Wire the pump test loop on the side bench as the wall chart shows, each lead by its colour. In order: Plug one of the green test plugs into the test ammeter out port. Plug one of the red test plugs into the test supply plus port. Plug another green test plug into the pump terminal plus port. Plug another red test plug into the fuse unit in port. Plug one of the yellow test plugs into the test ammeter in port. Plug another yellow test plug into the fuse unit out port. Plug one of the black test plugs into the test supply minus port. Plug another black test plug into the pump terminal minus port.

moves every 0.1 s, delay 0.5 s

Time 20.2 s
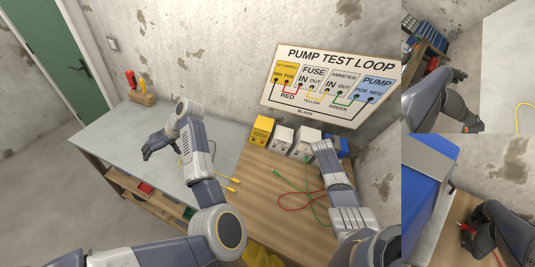C546 R650672339508599511581500441001t517534606i519556608m507544566r490540559l478541553e599612275 L465623342501600500600499504096t515512623i521394624m504394625r487393622l472396602e509591268

R440483518514498504500t504522485i505480484r500501499e485511499
R440488519512497507500
R440494520508496509500t504523484i505479483m500500499r500501499
R440500520504495511500
R440506521500494514500e489497521
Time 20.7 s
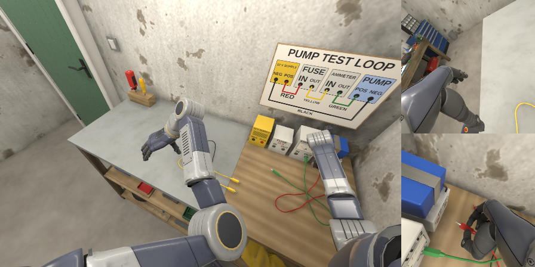C546 R634657344506596527582510444001t517534606i518556608m507545564r490541558l478541552e596616269 L465622342501600500600499504096t515512623i521394624m504394625r487393622l472396602e509591268

R442512521497493515500e490493524
R446517522496492515500e489492525
R451520523496492514500e487491524
R467521520497493510500e490492520
R484518515499496506500
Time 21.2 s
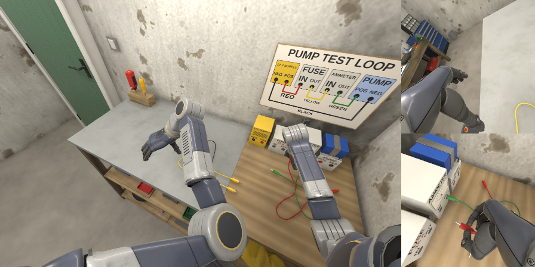C546 R598652357489589544582533454001t517535606i519556608m507545563r490543557l478541551e587620274 L465622342500600500600499504096t515512623i521394624m504394625r487393622l472396602e509591268

R495511507
R499502502500499501500
R500499499
hold
R500499500
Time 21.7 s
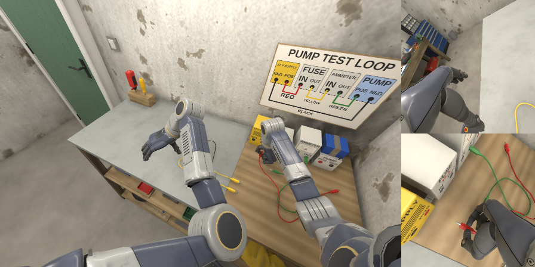C546 R574661367465587535578548461001t517535607i519556608m507545563r490543556l478541551e582617284 L465623342501600500600499504096t515512623i521394624m504394625r487393622l472396602e510591268

R504499506502501499500
R508499513504501498500
R510499517505500498500
R511498519505500498500
R510498517503501498500
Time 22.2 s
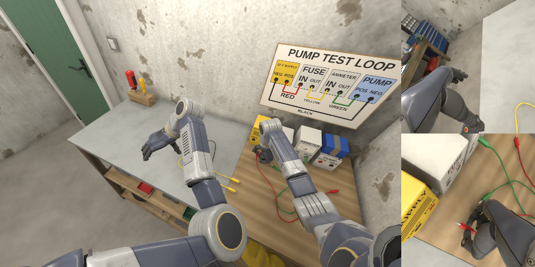C546 R573664369462586534578550462001t517535607i519556608m507545563r490543556l478541551e581616286 L465622342501600500600499504096t515512623i521394624m504394625r487393622l472396602e510591268

R508498514
R504499509
R502499505
R502498503
R501498502
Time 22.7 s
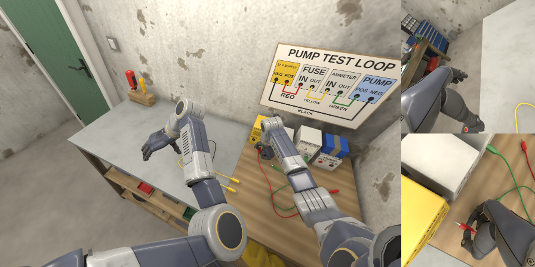C546 R578664378465584540579550464001t517535607i519556608m507545563r490543556l478541551e581612290 L465622342501600500600499504096t515512623i521394624m504394625r487393622l472396602e510591268

R501499503
R501498503
R501498502
hold
hold
